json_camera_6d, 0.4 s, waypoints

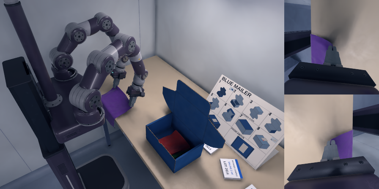R -69 62 1301, -28 83 47, -80 7 -60, 2. L -189 -61 1446, -29 84 47, 80 -6 60, 2. Base. Camera 951, -3 -75 -66
{"right": {"position": [-0.069, 0.062, 1.301], "rotation": [0.530, 0.549, -0.646, -0.799, 0.068, -0.598], "gripper": 0.002}, "left": {"position": [-0.189, -0.061, 1.446], "rotation": [-0.527, -0.545, 0.652, 0.799, -0.057, 0.598], "gripper": 0.002}, "base": [0.000, 0.000, 0.000]}

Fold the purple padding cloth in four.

{"right": {"position": [-0.007, 0.033, 1.328], "rotation": [0.530, 0.549, -0.646, -0.827, 0.167, -0.537], "gripper": 0.000}, "left": {"position": [-0.126, -0.088, 1.473], "rotation": [-0.527, -0.549, 0.649, 0.827, -0.155, 0.541], "gripper": 0.000}, "base": [0.000, 0.000, 0.000]}
